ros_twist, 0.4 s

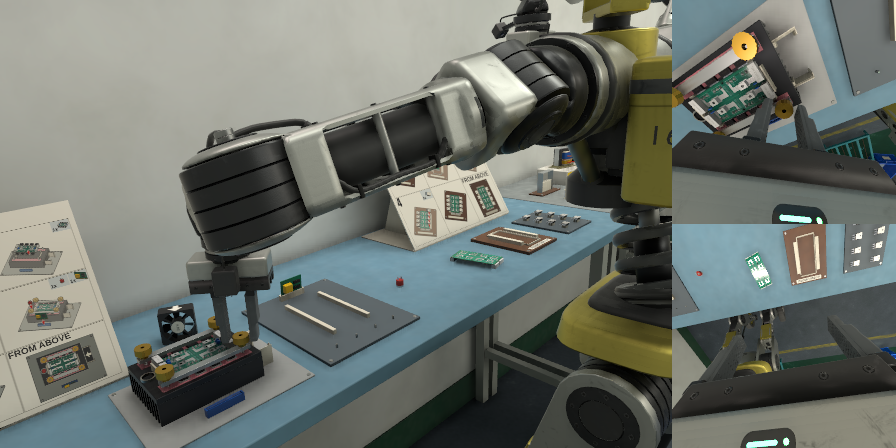R 298 -286 362, 0 0 -100, 0 -100 0, 110. L 368 399 80, -1 0 -100, -67 -74 0, 31. Base. Camera -232 709 428, 73 -62 -28, -66 -75 -7

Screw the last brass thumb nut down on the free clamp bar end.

right_twist: {linear: {x: 0.000, y: 0.000, z: 0.000}, angular: {x: 0.00, y: 0.00, z: 0.00}}
right_gripper: {position: 0.110}
left_twist: {linear: {x: -0.002, y: -0.001, z: -0.001}, angular: {x: 0.00, y: 0.00, z: -0.53}}
left_gripper: {position: 0.011}
cmd_vel: {linear: {x: 0.000, y: 0.000}, angular: {z: 0.000}}
